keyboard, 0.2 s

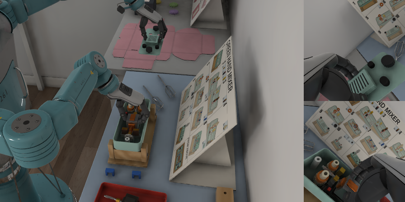R -67 665 694, -1 100 0, 99 1 -13, 30, tips 15 25 124, 23 70 125, 6 70 125. L -3 621 1124, 1 100 -3, -99 2 15, 41, tips 15 -19 124, 25 -75 126, 6 -76 126. Base. Camera 768, -1 65 76, 100 1 0

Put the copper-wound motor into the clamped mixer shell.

R> a1 f6 x15 L> x15 thumb 1 0 0 index -1 1 -2
